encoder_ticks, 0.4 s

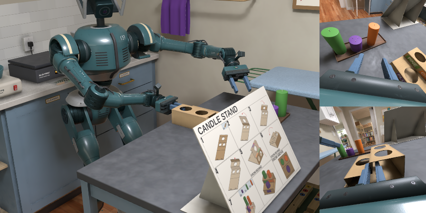R joints 66 0 -108 94 -26 -87 -76, 493 125 865, 97 25 -3, 25 -97 0, 15. L joints 55 65 -50 92 -101 43 -4, 619 355 936, 76 -31 -57, -39 -92 -2, 52. Torso joints 312. Camera 1744 -941 1498, -75 56 -35, 61 80 -3
2795,2053,822,3122,1754,1062,1186,15,2677,2791,1484,3090,895,2538,1999,52,312

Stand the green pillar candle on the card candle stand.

2825,2126,806,3271,1765,1030,1168,15,2740,2675,1481,2956,453,2630,2465,73,312
